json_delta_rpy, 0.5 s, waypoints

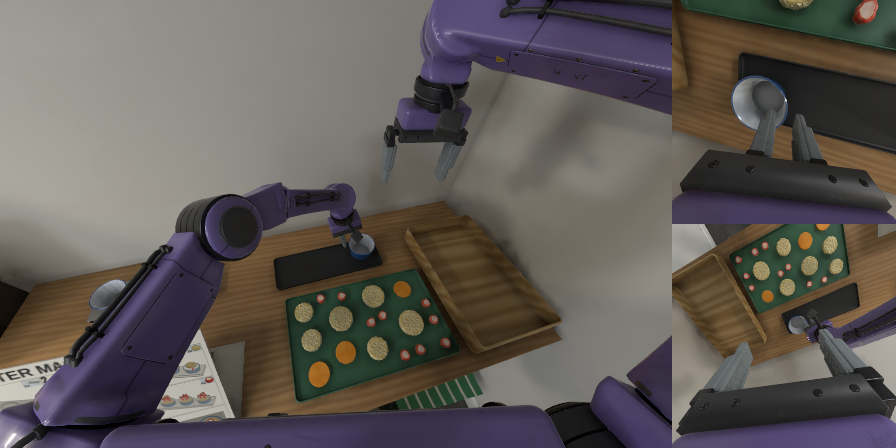R 467 -160 1278, 0 0 -100, 0 100 0, 94. L 582 -66 915, 4 -18 -98, -22 96 -19, 26. Base. Head -2 49. Camera 128 -3 1532, 65 -3 -76, -4 -100 0

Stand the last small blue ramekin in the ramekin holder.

{"right": {"position": {"x": -0.1, "y": 0.2, "z": 0.1}}, "left": {"position": {"x": 1.5, "y": -7.1, "z": -43.0}}}
